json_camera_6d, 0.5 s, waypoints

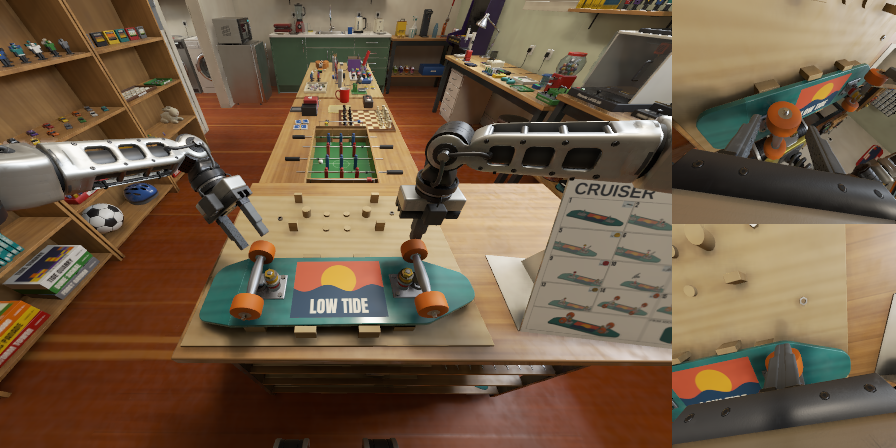R 176 26 496, -1 71 71, 100 0 1, 0. L -183 28 485, 56 82 14, 77 -45 -46, 63. Base. Head 0 45. Camera 472, 0 -71 -71
{"right": {"position": [0.176, 0.026, 0.496], "rotation": [-0.004, -0.707, 0.707, 1.000, 0.002, 0.007], "gripper": 0.000}, "left": {"position": [-0.183, 0.028, 0.485], "rotation": [0.320, -0.363, 0.875, 0.765, -0.445, -0.465], "gripper": 0.063}, "base": [0.000, 0.000, 0.000], "head": [-0.002, 0.786]}

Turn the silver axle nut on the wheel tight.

{"right": {"position": [0.158, 0.027, 0.497], "rotation": [-0.003, -0.707, 0.707, 1.000, 0.001, 0.005], "gripper": 0.000}, "left": {"position": [-0.183, 0.028, 0.485], "rotation": [0.320, -0.363, 0.875, 0.765, -0.445, -0.465], "gripper": 0.063}, "base": [0.000, 0.000, 0.000], "head": [-0.004, 0.784]}
